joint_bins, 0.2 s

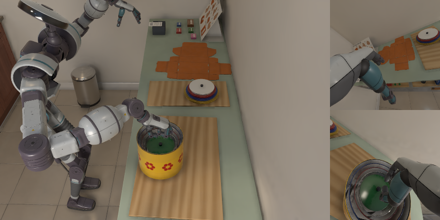R joints 104 74 -84 118 60 -63 47, 681 -352 199, 2 -1 -100, 100 6 2, 8, tips 25 37 133, 27 74 135, 9 56 79. L joints 1 65 64 135 71 -109 37, 403 555 370, 0 0 -100, -92 -38 0, 119, tips 21 14 152, 30 -130 154, 6 -130 154. Torso joints 490. Base. Camera 796 -1473 1373, -6 75 -66, 100 6 -2

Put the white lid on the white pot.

140 125 127 127 136 120 126 29 127 127 128 127 131 128 128 128 130 128 128 128 128 128 128 128 255 128 128 128 128 128 128 128 128 128 128 128 128 128
